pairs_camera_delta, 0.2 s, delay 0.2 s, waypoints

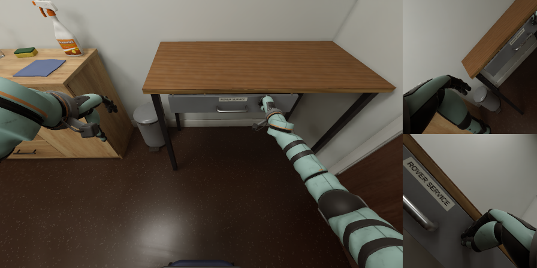R 275 -141 733, 0 -15 99, 0 -99 -15, 0, tips 11 34 104, 18 40 105, 4 40 104. L -236 -29 399, 0 49 87, 0 87 -49, 72, tips 13 3 105, 18 -82 105, 3 -81 105. Base. Head 0 36. Camera 531, 0 -64 -77

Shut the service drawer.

R: position x=+0 y=-3 z=+3 rotation rx=-0.1 ry=+0.0 rz=-0.1 thumb thumb_x=+1 thumb_y=+5 thumb_z=-1 index index_x=+0 index_y=+1 index_z=+0 middle middle_x=+0 middle_y=+2 middle_z=+1 | L: position x=+0 y=+0 z=+0 rotation rx=+0.0 ry=+0.1 rz=+0.4 grip=+1 thumb thumb_x=+0 thumb_y=+0 thumb_z=+0 index index_x=+0 index_y=-1 index_z=+0 middle middle_x=+0 middle_y=+0 middle_z=+0 | base forward=-1 left=+0 turn_left=+0.0
